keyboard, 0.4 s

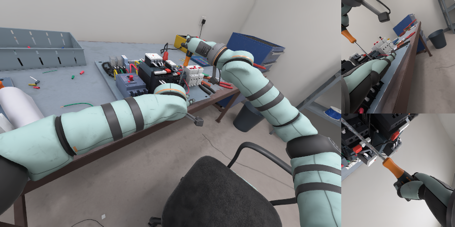R 93 87 509, -16 -4 99, -98 -15 -16, 0, tips 31 65 78, 15 33 53, 5 34 54. L 116 308 357, 25 94 23, -21 28 -94, 25, tips 47 -87 63, 22 -121 81, 3 -129 86. Base. Head -28 15. Camera 315, 16 65 74, 97 -24 0

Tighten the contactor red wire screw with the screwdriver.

R> d17 f1 s2 e21
